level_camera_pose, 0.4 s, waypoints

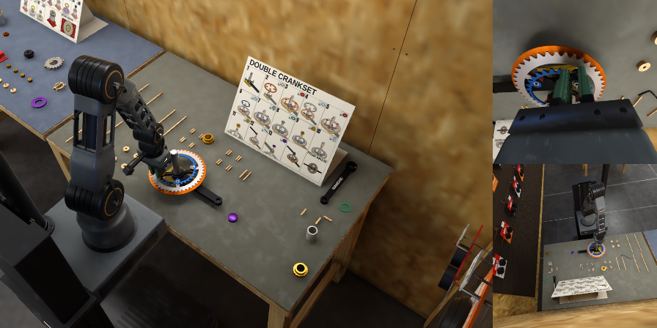R -295 1199 946, 0 100 0, -85 0 53, 14. Base. Camera 1273, 0 78 63, 100 0 0
R426800486500600500415500553014 B500500500

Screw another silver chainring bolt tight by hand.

R426800487500600500432500573000
